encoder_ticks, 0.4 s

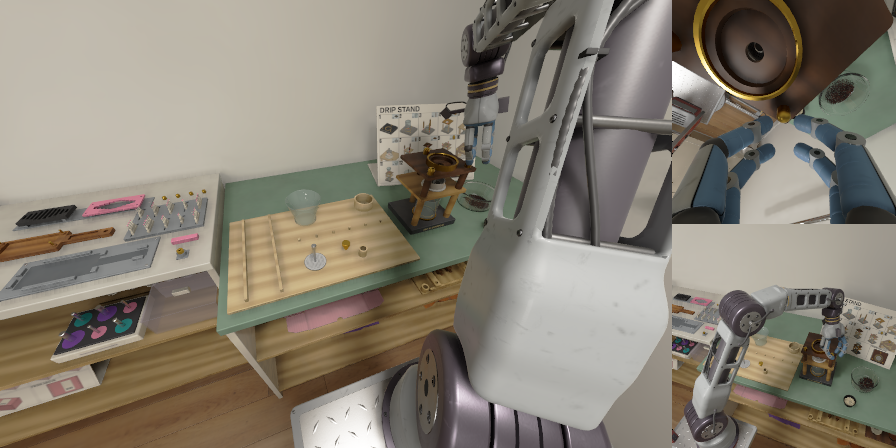R joints 33 26 86 -19 75 23, 732 -376 1039, -25 -21 -95, 64 -77 0, 22, tips 18 -19 146, 18 19 146, -18 19 146, -18 -19 146. Torso joints 336. Head -18 43. Camera 315 164 1313, 70 -23 -68, -31 -95 0
2429,2345,3022,1833,2898,2306,22,18,-19,146,18,19,146,-18,19,146,-18,-19,146,336,1842,2533

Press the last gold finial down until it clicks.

2429,2350,3034,1832,2882,2312,23,18,-19,146,18,19,146,-18,19,146,-18,-19,146,336,1840,2533
